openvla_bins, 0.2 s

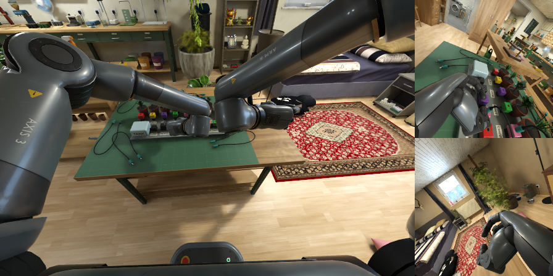R 233 -101 450, 41 -38 83, 90 34 -29, 5, tips 17 31 107, 25 62 109, 6 44 75, -13 40 66. L -146 -81 664, -7 -31 95, 95 -32 -4, 5, tips 16 -31 107, 25 -62 109, 6 -44 69, -13 -41 64. Base. Head -1 47. Camera 527, 0 -68 -74

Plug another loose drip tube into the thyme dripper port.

128 128 128 128 128 128 14 128 128 128 128 128 128 128 128 128 128 128 128 128 128 128 128 128 128 14 128 128 128 128 128 128 128 128 129 128 128 129 128 128 128 128 128
